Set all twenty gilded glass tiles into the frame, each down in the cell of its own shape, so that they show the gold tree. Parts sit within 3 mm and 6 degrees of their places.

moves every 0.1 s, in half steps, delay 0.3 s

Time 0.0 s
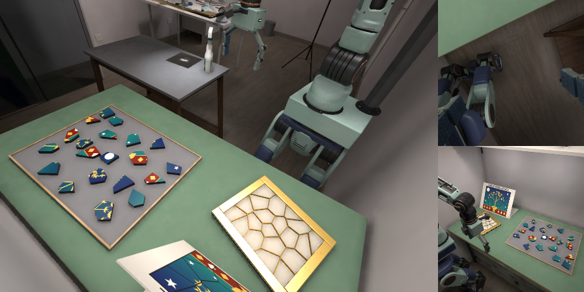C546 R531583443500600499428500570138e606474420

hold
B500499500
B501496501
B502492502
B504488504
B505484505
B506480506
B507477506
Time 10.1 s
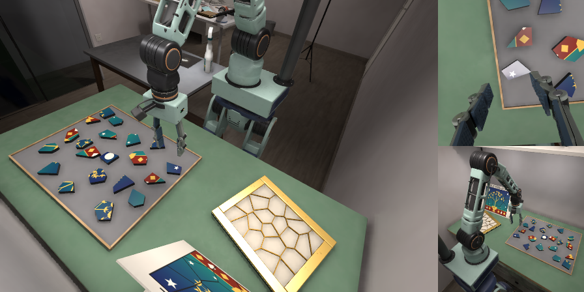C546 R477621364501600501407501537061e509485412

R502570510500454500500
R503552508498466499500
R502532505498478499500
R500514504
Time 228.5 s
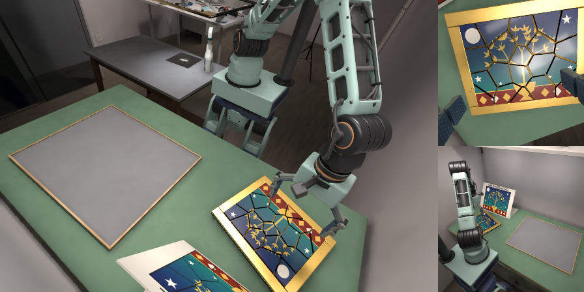C546 R567621315501600499430501571137e550499384

R526450531
R517466521
R510482513
R506492507
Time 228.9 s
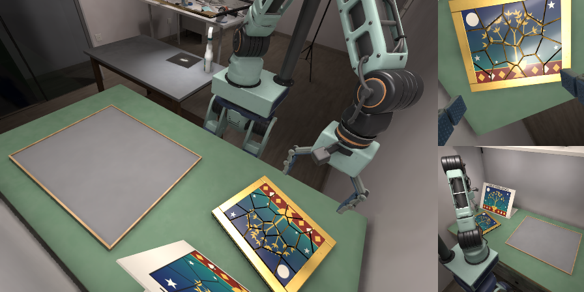C546 R573606323501600500430501571137e551490395

hold
hold
hold
hold
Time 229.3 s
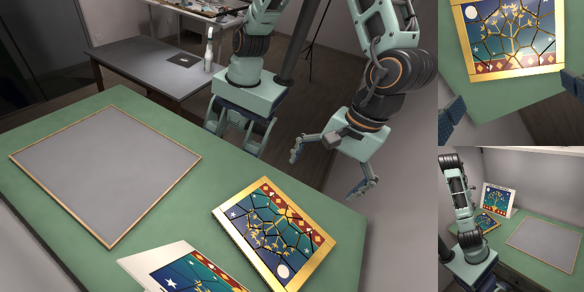C546 R576601327501600500430501571137e551487399

hold
hold
hold
hold
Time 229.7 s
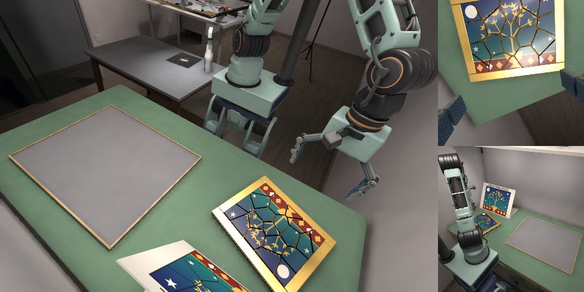C546 R576601326501600500430500571137e551488399

hold
hold
hold
hold
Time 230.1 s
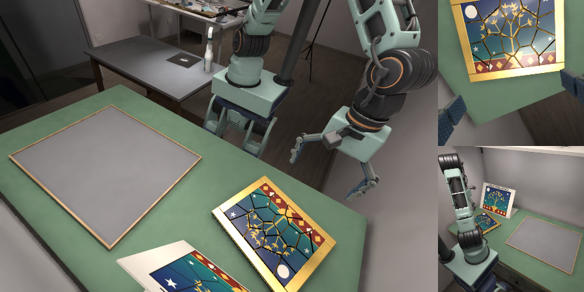C546 R576601326501600500430500571137e551488399

done
